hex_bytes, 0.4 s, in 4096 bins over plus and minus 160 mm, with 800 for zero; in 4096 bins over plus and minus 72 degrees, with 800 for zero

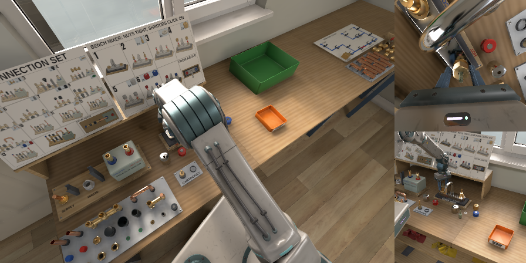R -122 714 462, 0 100 0, 9 0 -100, 45. Base. Head 41 58. Camera 797, 0 85 53, 100 0 0

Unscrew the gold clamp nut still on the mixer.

7FF8027F47FE7FF807E8A800800800800800
